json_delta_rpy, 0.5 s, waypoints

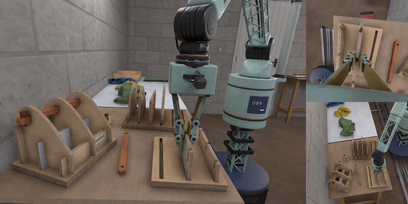R 742 -606 64, 0 1 -100, -7 -100 -1, 11. Camera 1235 -729 338, -96 4 -28, 3 100 4

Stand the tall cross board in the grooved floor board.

{"arm": {"position": {"x": 0.0, "y": 0.0, "z": 16.0}, "rotation": {"roll": 0.0, "pitch": 0.1, "yaw": 0.0}, "grip": 0.12}}
